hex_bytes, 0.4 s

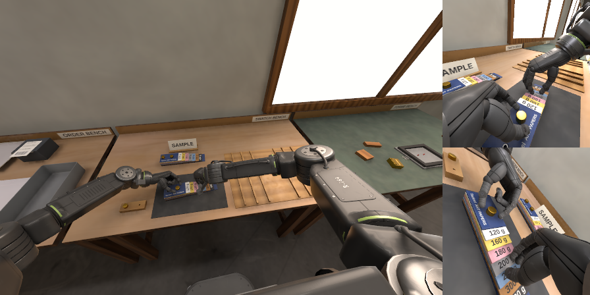R -93 597 365, -2 100 1, -68 -2 73, 14, tips 13 26 105, 18 53 105, 3 53 105, -11 54 102, -23 55 92. L -197 581 339, 63 71 -30, -45 1 -90, 17, tips 13 -19 105, 13 -60 106, 5 -36 63, -8 -34 55, -18 -33 50. Base. Camera 625, 0 70 71, 100 0 0

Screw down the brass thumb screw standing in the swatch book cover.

800800800800800800C1A80080080080080080080080080080080080080080080081E7FE8087BD4C882FCA0800800800800800800800800800800800800800800800800800800
